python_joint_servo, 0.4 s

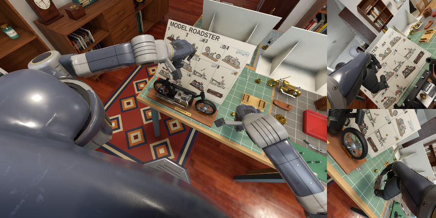R joints 53 48 -94 124 14 -91 38, 414 -146 96, 11 -24 -97, 96 26 4, 29, tips 15 16 124, 17 76 125, 6 44 65, -10 41 58, -22 41 53. L joints 65 75 -86 122 40 -54 38, 494 160 223, 42 -4 -91, -82 41 -39, 12, tips 17 -28 107, 17 -66 108, 7 -43 74, -10 -40 66, -22 -39 59. Torso joints 609. Base. Head 29 62. Camera 69 31 604, 43 23 -87, 48 -88 1
right.servo_j([0.928, 0.838, -1.638, 2.157, 0.250, -1.585, 0.669])
right.gripper.move(0.029)
right.move_thumb(0.015, 0.016, 0.124)
right.move_index(0.017, 0.076, 0.125)
right.move_middle(0.006, 0.044, 0.065)
right.move_ring(-0.010, 0.041, 0.058)
right.move_little(-0.022, 0.041, 0.053)
left.servo_j([1.134, 1.312, -1.504, 2.125, 0.692, -0.939, 0.655])
left.gripper.move(0.012)
left.move_thumb(0.017, -0.028, 0.107)
left.move_index(0.017, -0.066, 0.108)
left.move_middle(0.007, -0.043, 0.074)
left.move_ring(-0.010, -0.040, 0.066)
left.move_little(-0.022, -0.039, 0.059)
torso.move(0.609)
base.move(0.000, 0.000, 0.000)
head.move(0.505, 1.076)

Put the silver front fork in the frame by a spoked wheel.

right.servo_j([0.616, 0.834, -1.283, 2.130, 0.404, -1.688, 0.854])
right.gripper.move(0.014)
right.move_thumb(0.019, 0.057, 0.111)
right.move_index(0.021, 0.034, 0.109)
right.move_middle(0.006, 0.044, 0.063)
right.move_ring(-0.010, 0.041, 0.057)
right.move_little(-0.021, 0.041, 0.051)
left.servo_j([1.136, 1.310, -1.506, 2.126, 0.689, -0.938, 0.655])
left.move_little(-0.021, -0.039, 0.059)
